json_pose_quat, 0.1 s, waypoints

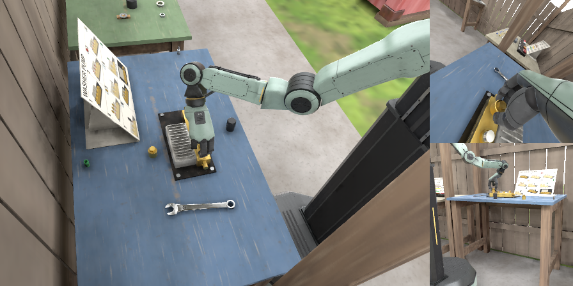R 543 -224 931, 0 -1 -100, 5 100 -1, 25, tips 18 34 148, 31 78 150, 8 78 150, -14 50 70. Base. Camera 788 372 1817, -26 -54 -80, -95 30 11
{"arm": {"position": [0.543, -0.224, 0.931], "rotation": [0.001, -0.027, -1.000, 0.004], "gripper": 0.025, "thumb": [0.018, 0.034, 0.148], "index": [0.031, 0.078, 0.150], "middle": [0.008, 0.078, 0.150], "ring": [-0.014, 0.050, 0.070]}, "base": [0.000, 0.000, 0.000]}

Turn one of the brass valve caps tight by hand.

{"arm": {"position": [0.542, -0.223, 0.931], "rotation": [-0.001, -0.222, -0.975, 0.001], "gripper": 0.010, "thumb": [0.020, 0.045, 0.146], "index": [0.030, 0.073, 0.148], "middle": [0.008, 0.074, 0.148], "ring": [-0.014, 0.050, 0.069]}}
